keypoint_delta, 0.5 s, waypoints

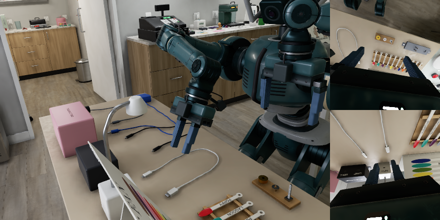R 20 363 603, -36 89 -29, 64 1 -77, 34. L 263 253 552, 0 100 0, 54 0 -84, 110. Base. Camera 484, -2 39 92, 100 6 0

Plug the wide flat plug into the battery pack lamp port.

R480566474495496492496495493 L500500500
